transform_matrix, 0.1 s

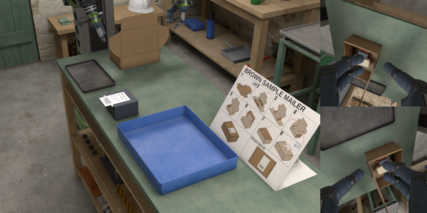R 619 -206 1058, -20 35 -91, -95 17 27, 33, tips 0 -26 145, 12 24 147, -12 24 147. L 626 185 1059, -19 -35 -92, 96 14 -26, 34, tips 0 26 146, 12 -25 146, -12 -25 147. Base. Camera 2447 -839 1878, -75 39 -54, 46 89 0
right matrix: -0.250 -0.948 -0.195 0.619 -0.920 0.170 0.353 -0.206 -0.302 0.268 -0.915 1.058; gripper: 0.033; thumb: 0.000 -0.026 0.145; index: 0.012 0.024 0.147; middle: -0.012 0.024 0.147
left matrix: -0.219 0.956 -0.195 0.626 0.928 0.142 -0.345 0.185 -0.303 -0.256 -0.918 1.059; gripper: 0.034; thumb: 0.000 0.026 0.146; index: 0.012 -0.025 0.146; middle: -0.012 -0.025 0.147
base: 0.000 0.000 0.000

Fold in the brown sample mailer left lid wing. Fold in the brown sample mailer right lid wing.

right matrix: -0.220 -0.957 -0.192 0.624 -0.925 0.142 0.352 -0.204 -0.309 0.255 -0.916 1.060; gripper: 0.034; index: 0.012 0.025 0.147; middle: -0.012 0.025 0.147
left matrix: -0.188 0.962 -0.197 0.629 0.932 0.112 -0.344 0.183 -0.309 -0.248 -0.918 1.061
